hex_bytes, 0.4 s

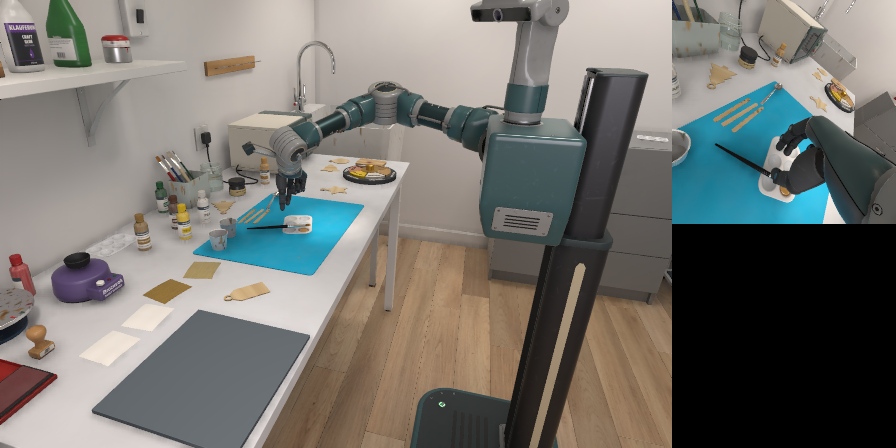R -143 464 1170, -11 99 1, 7 0 100, 25, tips 15 26 125, 24 67 125, 7 67 125, -10 40 66, -21 40 59. Base. Camera 554, 0 41 91, 100 -1 0

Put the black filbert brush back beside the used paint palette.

5E483464B7FFBD4803BC9800800800800800800800800800800800800800800800800800800
